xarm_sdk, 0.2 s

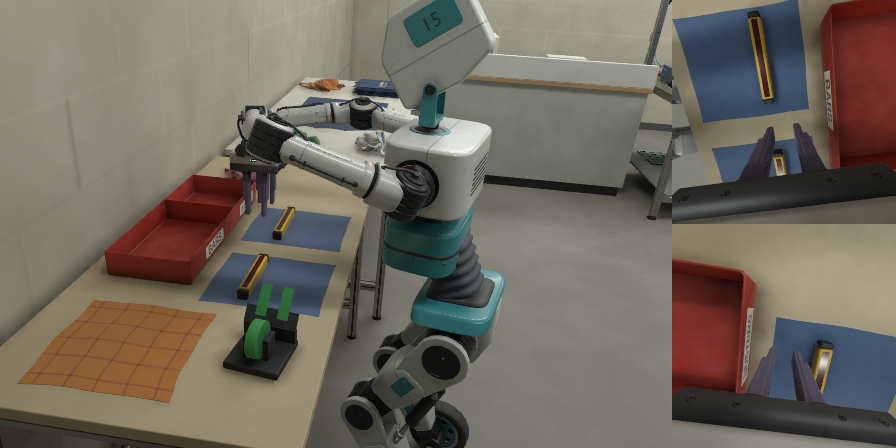R 613 -124 57, 0 0 -100, -96 -27 0, 28. L 496 126 137, -1 0 -100, 96 27 -1, 33. Base. Camera -272 1360 770, 36 -84 -42, -91 -41 5
right.set_servo_cartesian([613.4, -123.8, 56.7, 180.0, 0.1, -74.2])
right.set_gripper_position(187)
left.set_servo_cartesian([495.7, 126.0, 137.0, -179.7, -0.3, 105.6])
left.set_gripper_position(221)
base.move(0.0, 0.0, 0.0)

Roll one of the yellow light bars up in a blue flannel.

right.set_servo_cartesian([613.8, -124.0, 55.6, 180.0, 0.1, -74.2])
left.set_servo_cartesian([520.2, 92.7, 115.0, -180.2, 0.2, 105.6])
left.set_gripper_position(201)
base.move(-0.1, -0.1, 0.0)
